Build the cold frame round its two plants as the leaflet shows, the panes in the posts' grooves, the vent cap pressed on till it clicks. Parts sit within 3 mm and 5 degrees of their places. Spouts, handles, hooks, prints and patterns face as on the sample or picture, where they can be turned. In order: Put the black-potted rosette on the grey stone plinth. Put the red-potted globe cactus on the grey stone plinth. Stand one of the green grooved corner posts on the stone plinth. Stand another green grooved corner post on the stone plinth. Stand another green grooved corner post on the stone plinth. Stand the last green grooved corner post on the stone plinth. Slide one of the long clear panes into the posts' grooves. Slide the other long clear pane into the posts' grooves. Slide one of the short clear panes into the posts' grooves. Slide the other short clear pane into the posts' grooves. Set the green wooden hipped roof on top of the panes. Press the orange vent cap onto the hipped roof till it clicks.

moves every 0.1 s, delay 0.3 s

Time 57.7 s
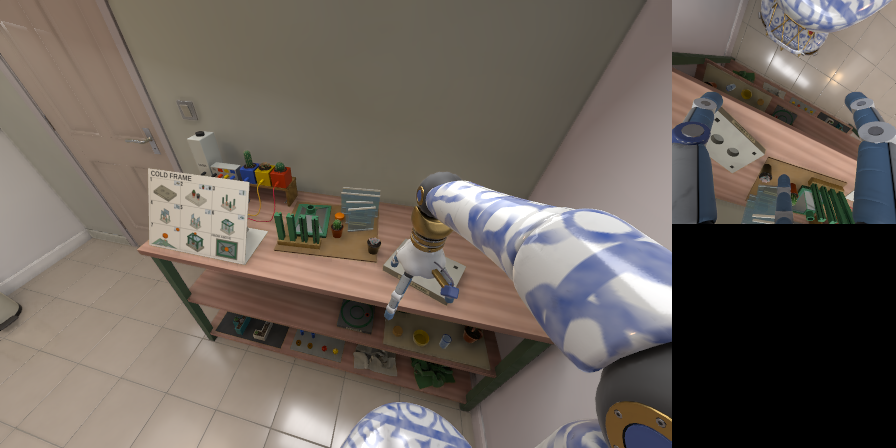C540 R545613334500600501403500526142t500418647i571541647m429541647e546532255

hold
B502502500
B507508500
B514516500
B522524500
B529531501
B535537501
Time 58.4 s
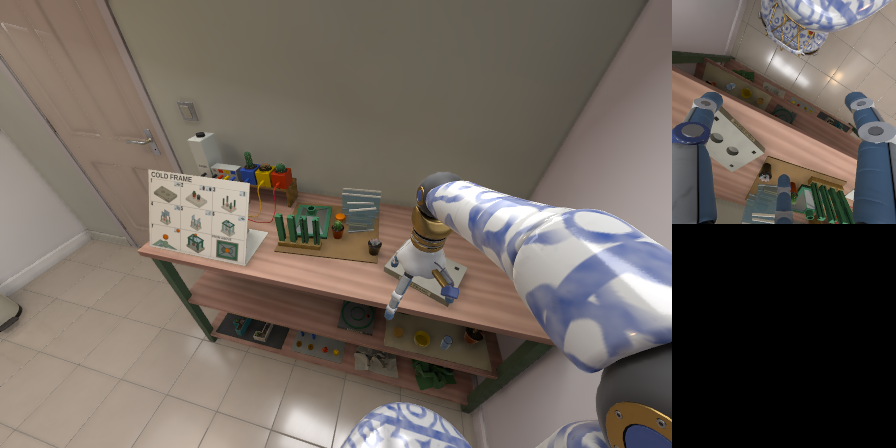C540 R544613334500600501403499526142t500418647i571541647m429541647e546532255

B539543501
B543547500
B546550500
B548552500
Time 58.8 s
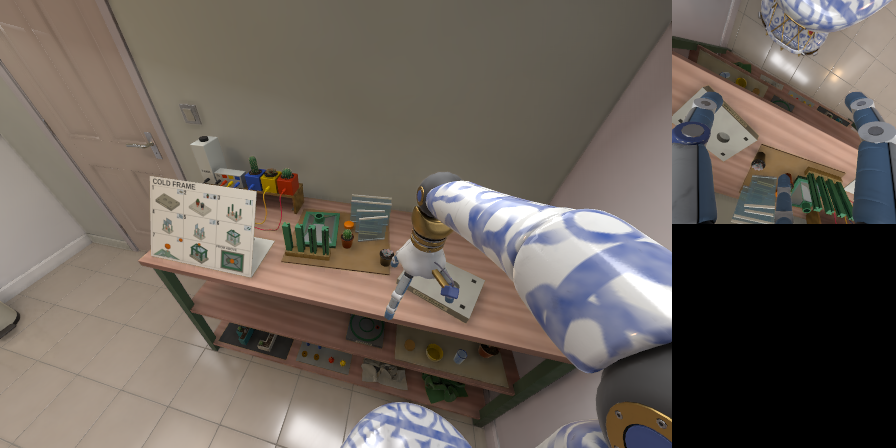C540 R545613334500600501403499526142t500418647i571541647m429541647e548532253

B548552501
B547551501
B545549501
B542546500
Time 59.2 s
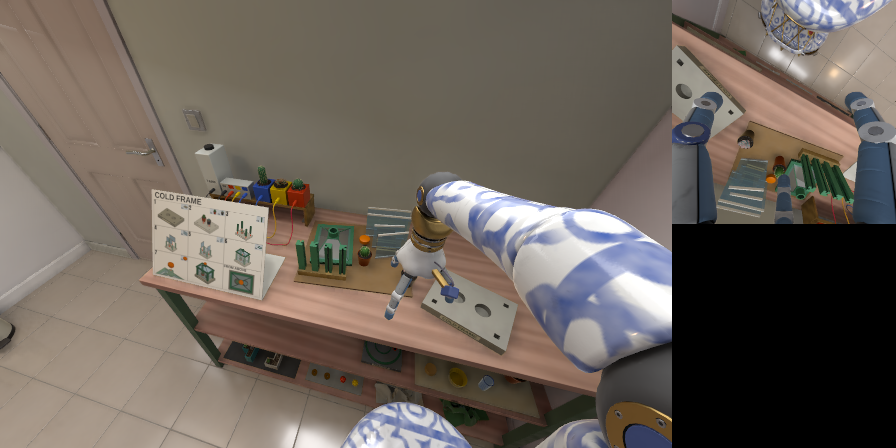C540 R545614334500600501403500526142t500418647i571541647m429541647e546532255

B537541500
B532535500
B526528501
B519521501
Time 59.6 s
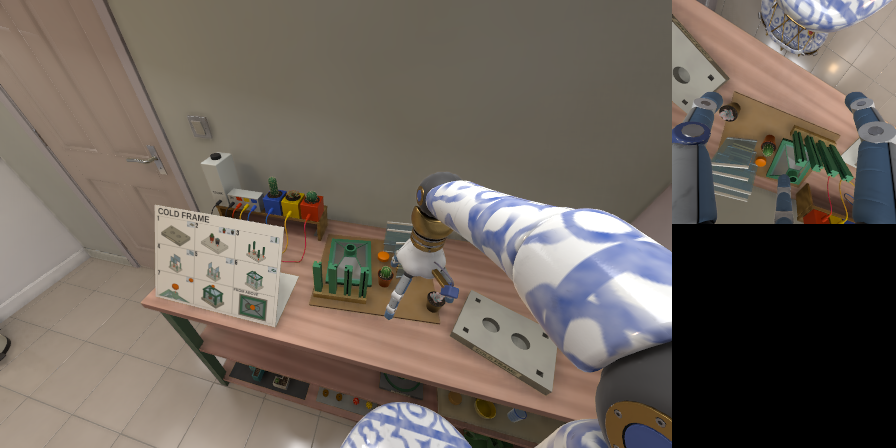C540 R545614334500600501403500526142t500418647i571541647m429541647e548532252

B512513500
hold
hold
hold
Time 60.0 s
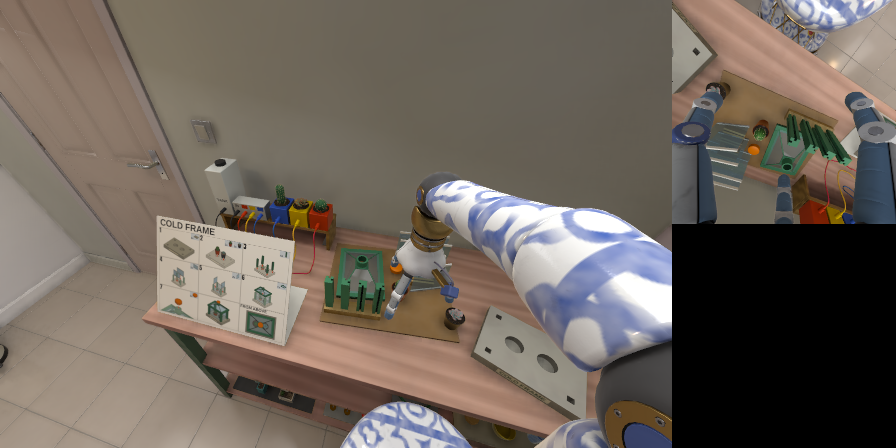C540 R545614334500600501403500526142t500418647i571541647m429541647e547532254

hold
hold
hold
R502501500
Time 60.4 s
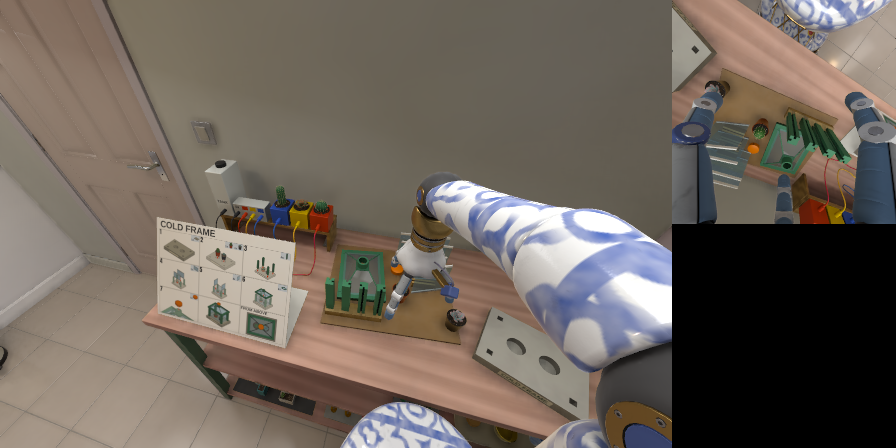C540 R545613334500600501403499526142t500418647i571541647m429541647e546532255

R509507502500501500500t500506500i495497500m505497500
R517513504500503500500t500512500i490494500m510494500
R522517505500504500500i490494500m510494500
R523518505500505500500t500509499i491495499m509495499
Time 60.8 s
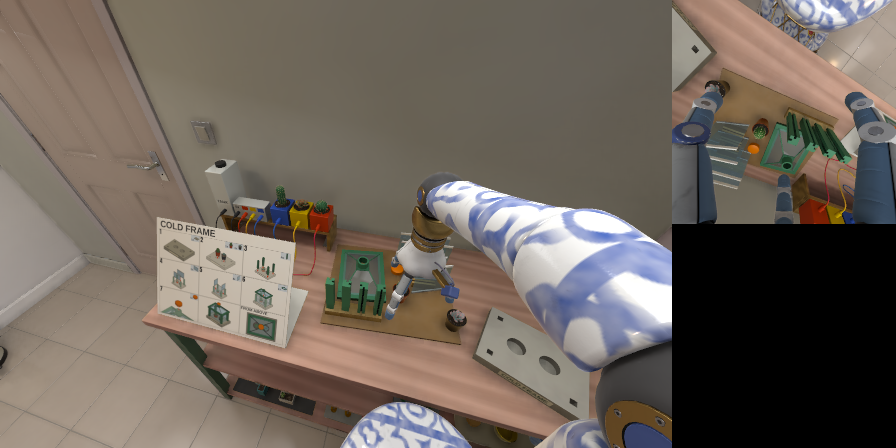C540 R546615335500600501404499526142t500419647i570540647m430540647e546532256

R523518505500505500500t500506500i491495500m509495500
R523518505500506500500t500506500i490495500m510495500
R523518505500506499500t500506500i490494500m510494500
R523518505500506499500t500507500i490494500m510494500
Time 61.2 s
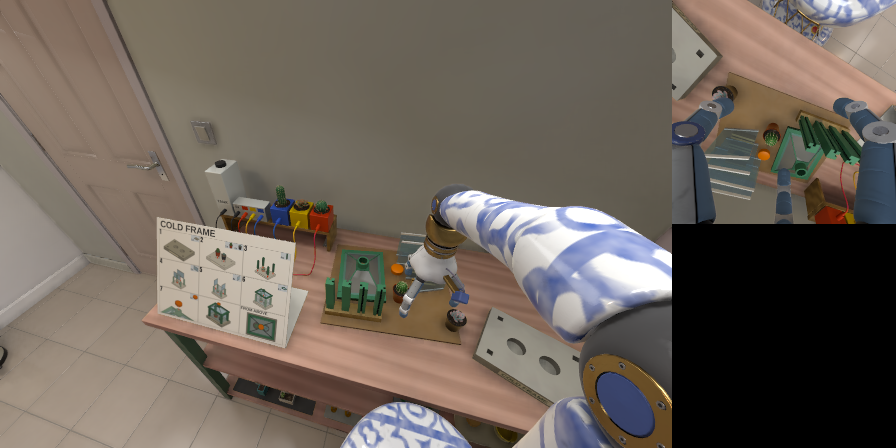C540 R554621336499600501405499532119t500432647i558534647m442534647e547532259

R523518505500505500500t500507500i490494500m510494500
R523518505500505500500t500508500i490494500m510494500
R523518505501505499500t500508500i491495500m509495500
R523518505501505499500t500509500i496498500m504498500
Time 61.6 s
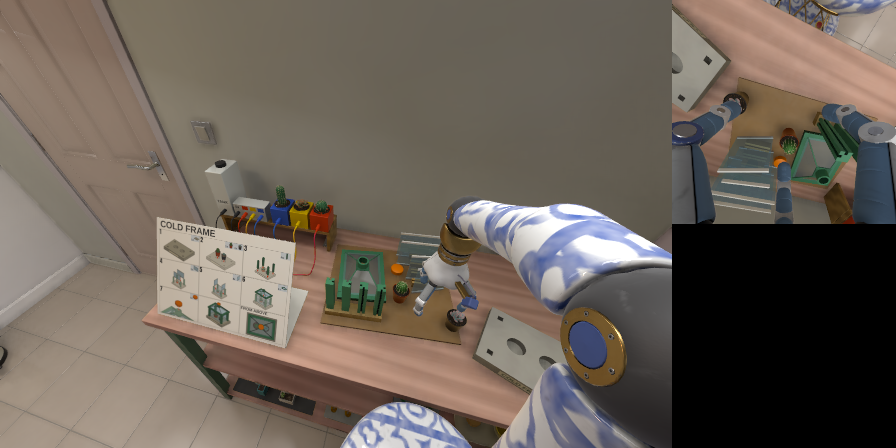C540 R565630339499600500409499541094t500440647i546526647m454526647e550533267

R523518505500506500500t500509500i496498500m504498500
R523518506500506500500t500509500i498499500m502499500
R523518506500505499500t500503500i494496499m506496499
R523518505500505499500t500512498i482489495m518489495
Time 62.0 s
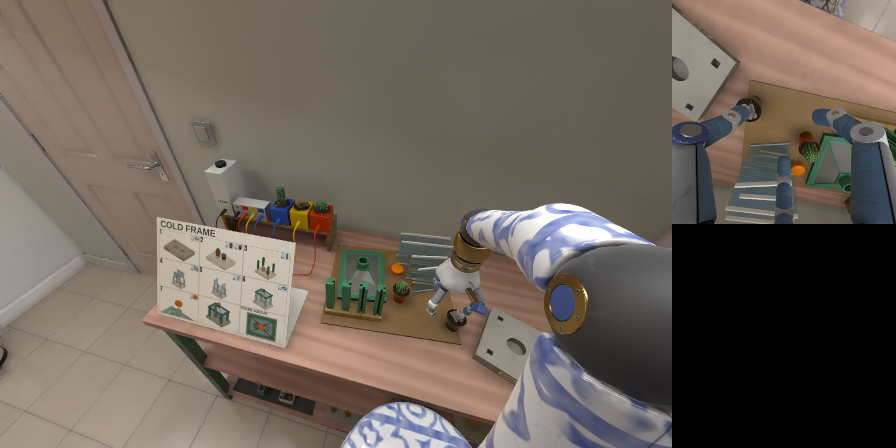C540 R573636341500600501411500546077t500449647i538522647m462522647e552535272

R523518505501506500500t500501500i499499500m501499500
R521518505501505500500t500502500i504503501m496503501
R518514504500503499500
R513510503
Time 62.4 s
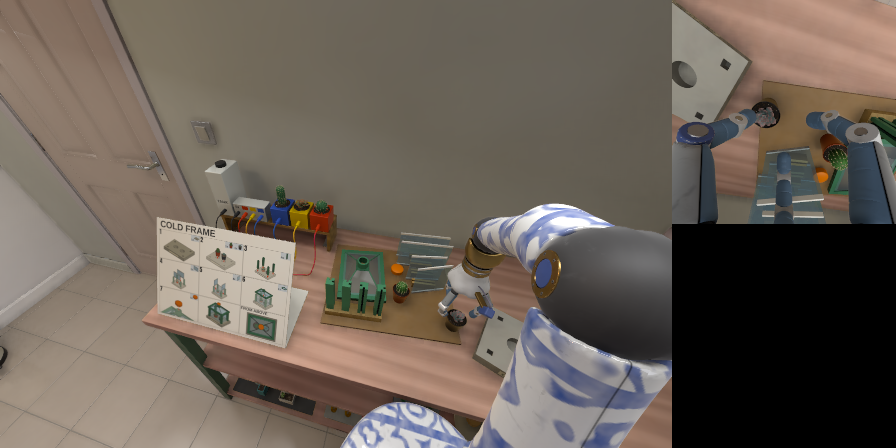C540 R584645344500600500416500554051t500461646i527515644m473515644e557538281

R507505501500501500500i502501500m498501500
hold
hold
hold
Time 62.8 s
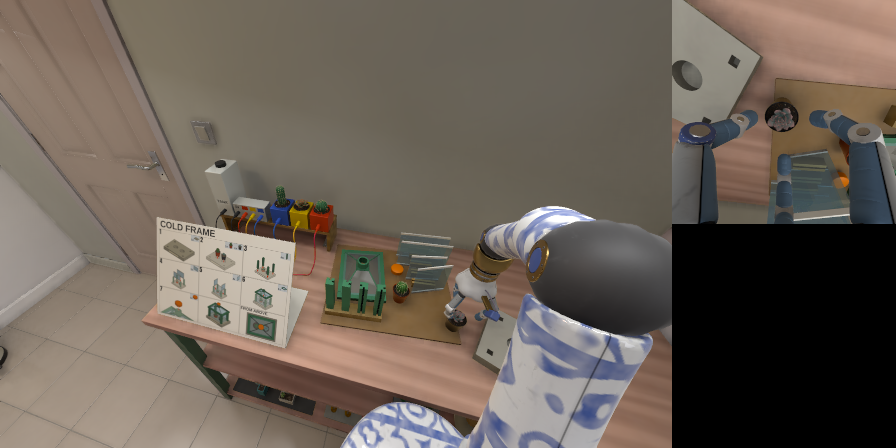C540 R590650345500600500418500557067t500458646i535521647m464521647e559541285

R501510501
R501521502
R501528502
R500527500501500500500
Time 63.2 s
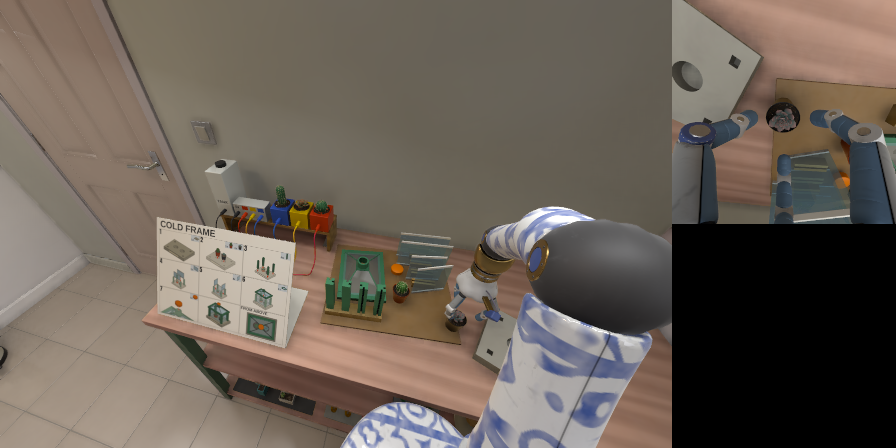C540 R590650345500600500418500557067t500458646i536521647m464521647e560541286

R500521499
R500514499
R500508500
R500503500
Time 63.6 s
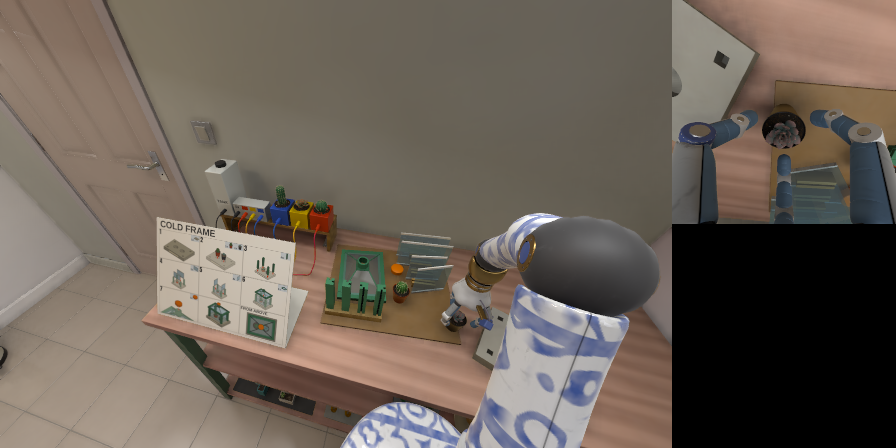C540 R590661345500600501418500557067t500458646i536521647m464521647e562544291

hold
hold
Rt500503500i498498500m502498500
Rt500505500i496497500m504497500
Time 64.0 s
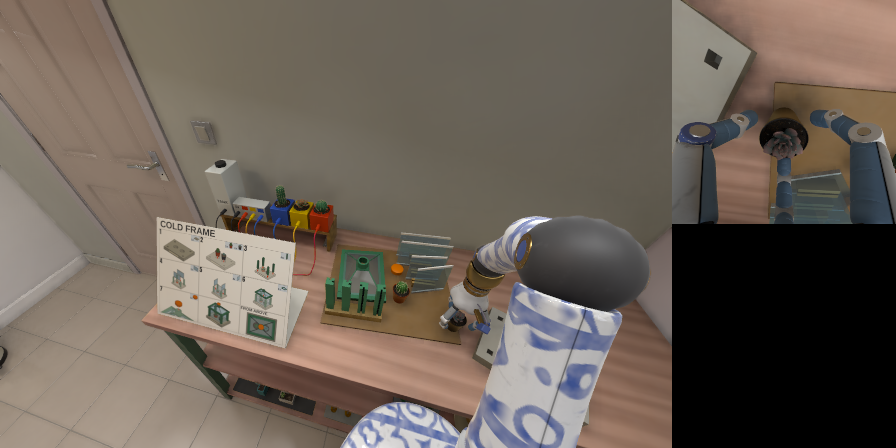C540 R590664345500600501418499557067t500458646i536521647m464521647e563546293

hold
Rt500505500i495498500m505498500
Rt500505500i495498500m505498500
Rt500505500i495498500m505498500
Rt500505500i496497500m504497500
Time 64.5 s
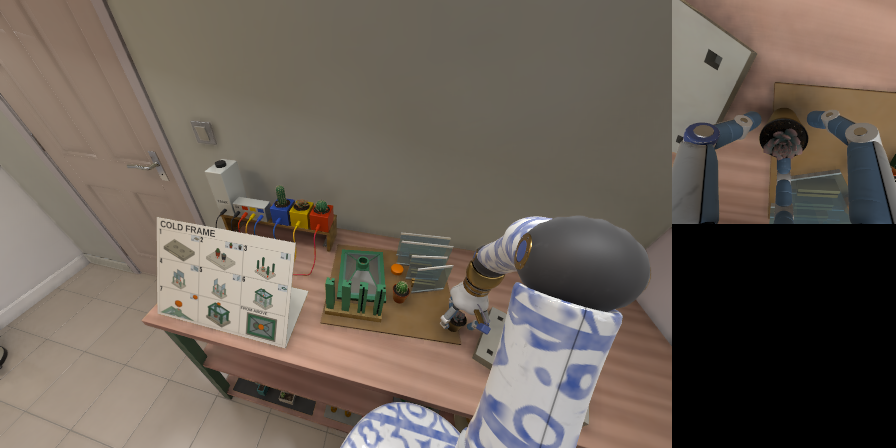C540 R590664345500600501418499557058t500463647i532518647m468518647e563545293

Rt500505500i496497500m504497500
Rt500501500i499499500m501499500
Rt500503499i495497498m505497498
Rt500507498i491495497m509494497
Rt500509497i488493496m512493496
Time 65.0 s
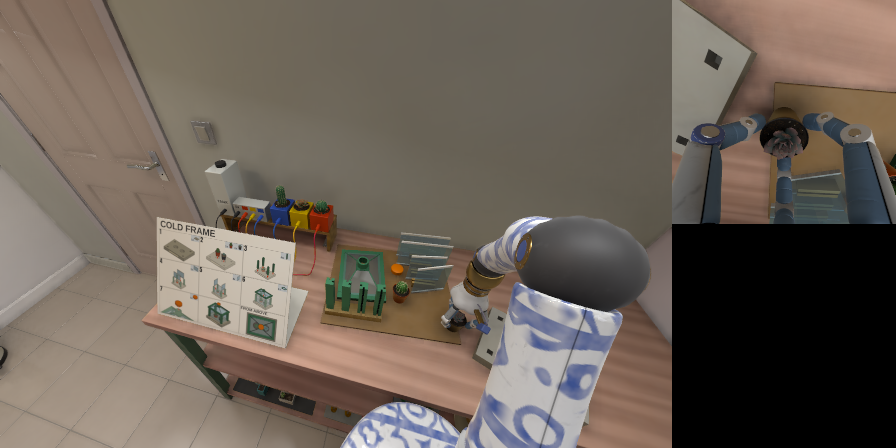C540 R591664345500600501418499557049t500468647i528516647m472517647e563545293

R500498500t500509497i489494496
R501492500
R502485499
R505482497500501500500m511493496
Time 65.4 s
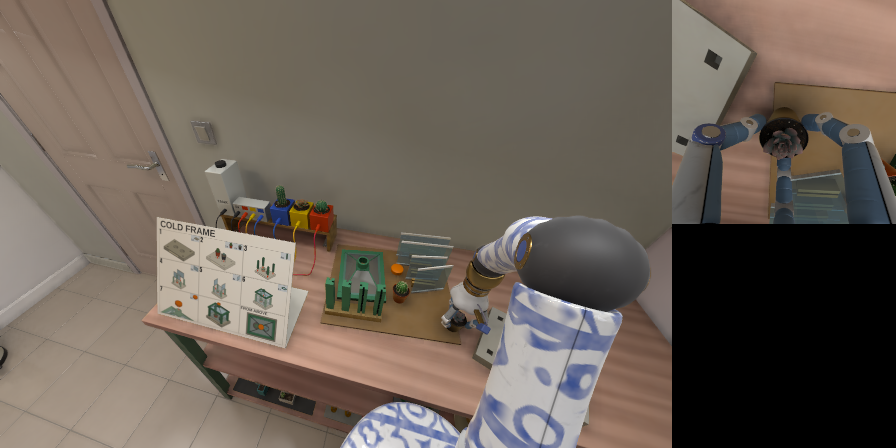C540 R590664345500600501418499557046t500469646i527516646m473516647e563545293

R509483495
R513484493500502500500
R517486491
R521488489500502500500
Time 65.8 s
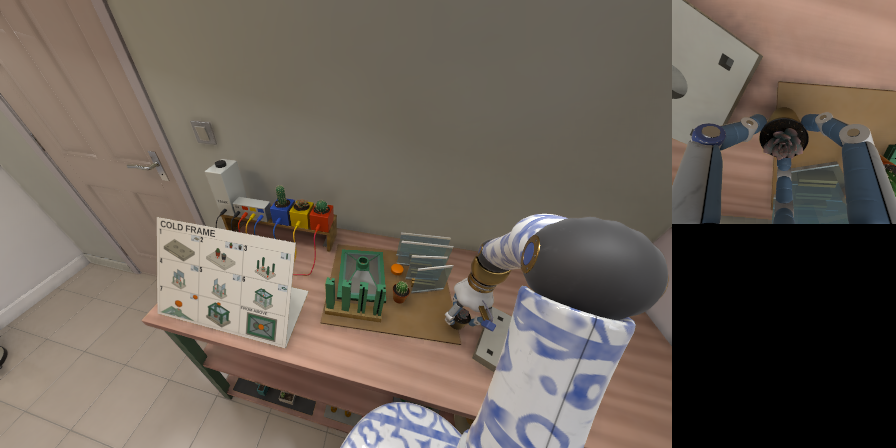C540 R593657344500600501418499558046t500469646i527516646m473516647e562543289

R525491486500502500500
R528494484500503500500
R532495482499503500500
R537497479499503500500
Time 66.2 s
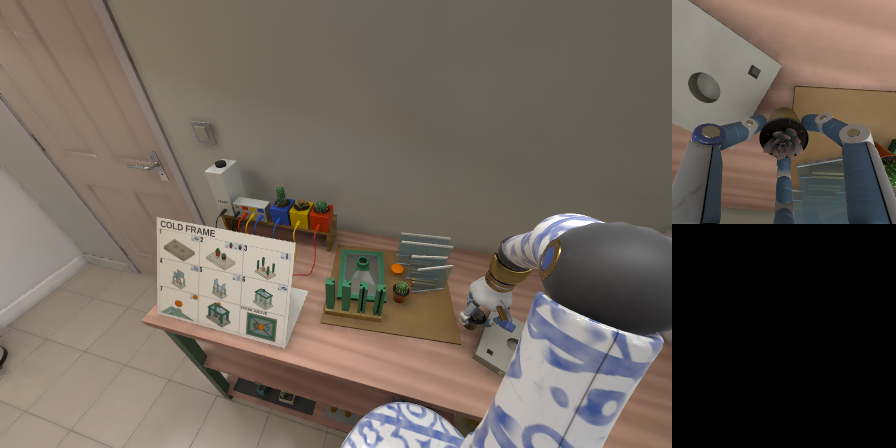C540 R601652339500600501420499560046t500469646i527516646m473516647e564541285

R543498475500504499500
R546499473500504499500
R546500473500504500500
R543501476500504500500e518507501
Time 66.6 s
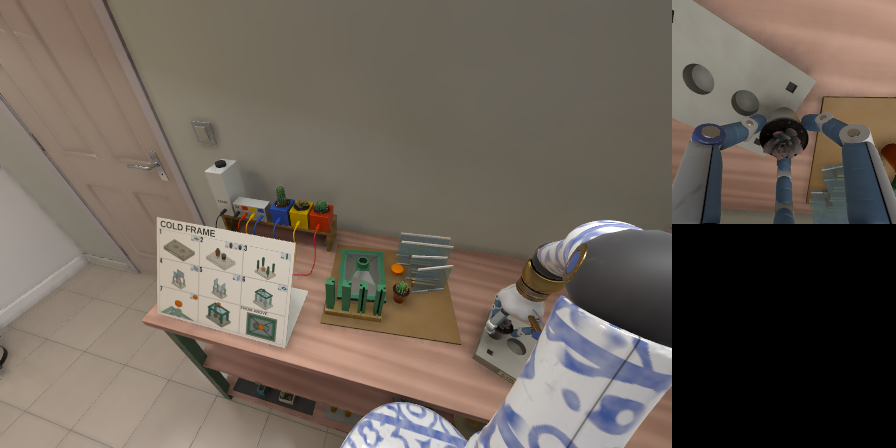C540 R614651332500600501423499563046t500469646i527516646m473516647e568542283

R539503478500503499500
R531505482500502499500
R524507486500502499500
R516508491
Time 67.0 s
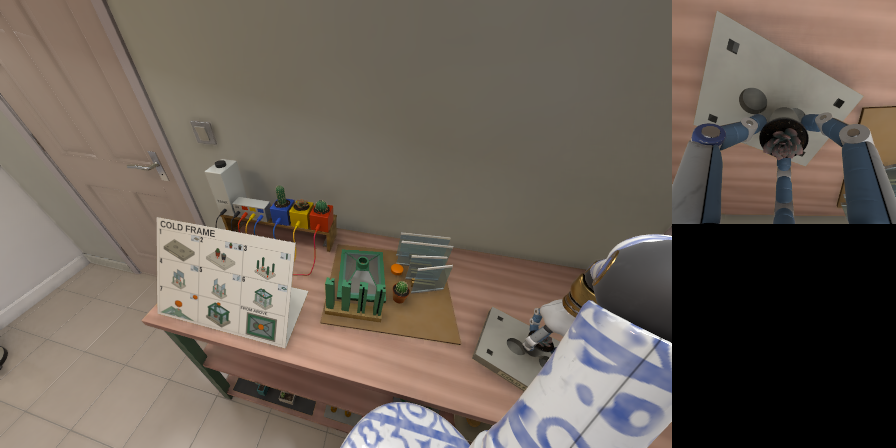C540 R632651321500600501426499568046t500469646i527516646m473516647e576544282

R509508495500501500500
R504505498
hold
hold
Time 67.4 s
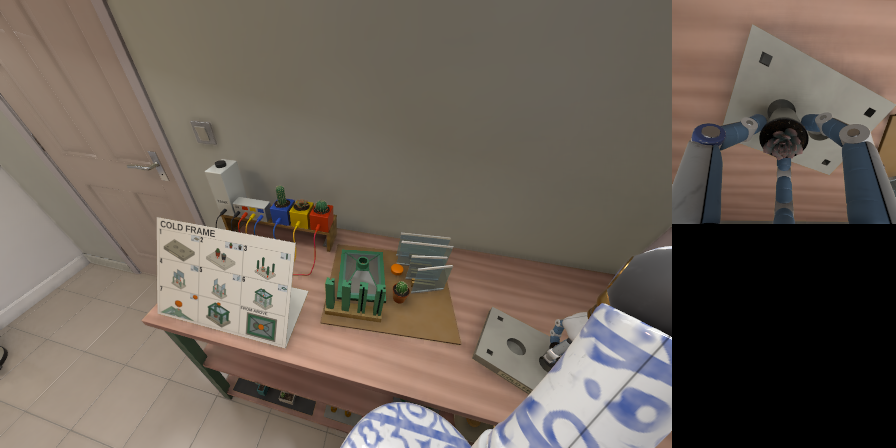C540 R642655316501600501428500569046t500469646i527516646m473516647e583547283

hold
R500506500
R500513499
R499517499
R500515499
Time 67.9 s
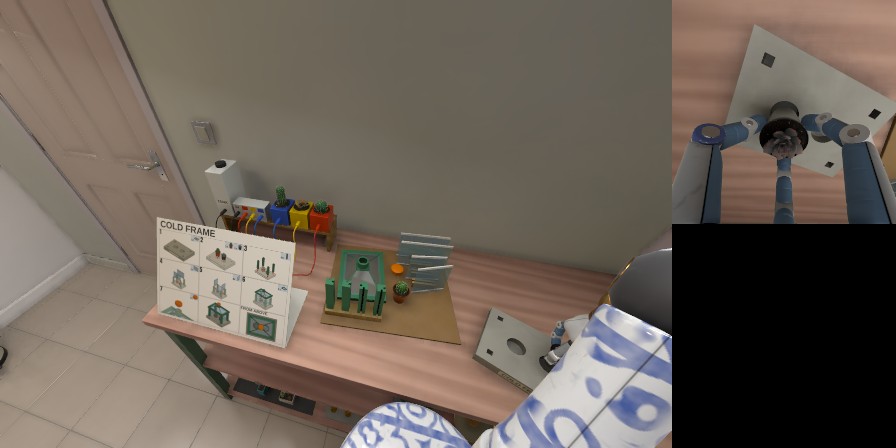C540 R642655316501600501428500569046t500469646i527516646m473516647e583548283

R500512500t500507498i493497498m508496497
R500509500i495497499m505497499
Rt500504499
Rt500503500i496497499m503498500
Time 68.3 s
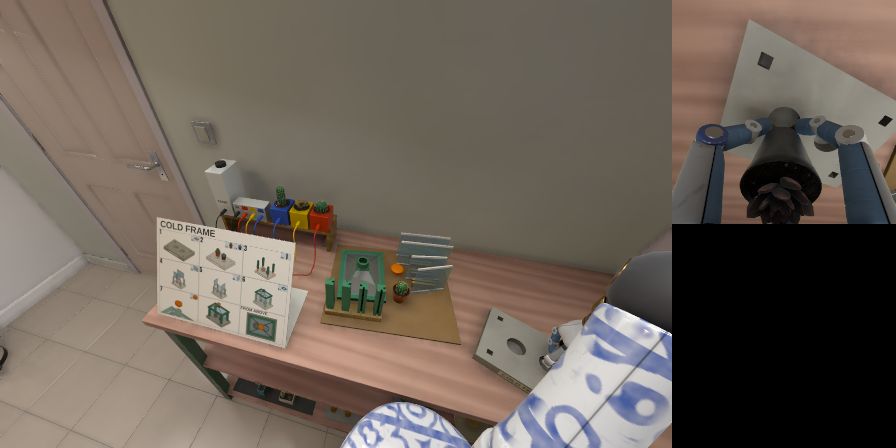C540 R642662315500600501428500570027t500476644i518511643m482510643e586550285

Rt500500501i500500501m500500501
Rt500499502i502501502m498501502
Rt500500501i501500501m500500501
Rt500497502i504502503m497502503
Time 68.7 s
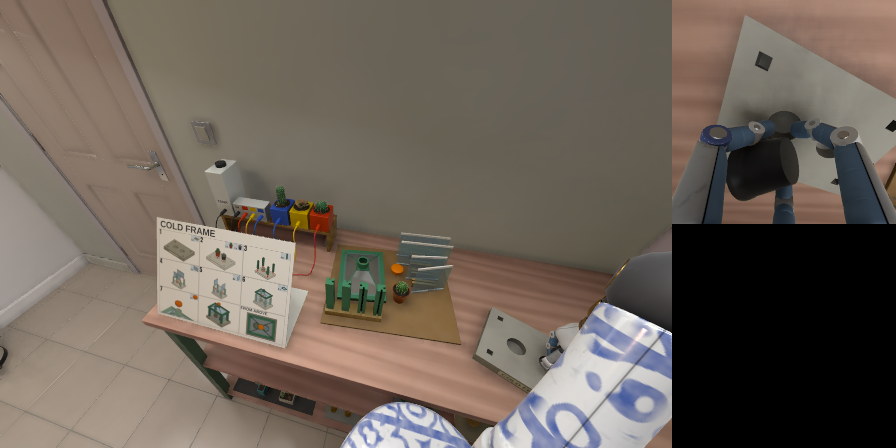C540 R642664315501600501428500570018t500481643i513508642m486508643e586551285

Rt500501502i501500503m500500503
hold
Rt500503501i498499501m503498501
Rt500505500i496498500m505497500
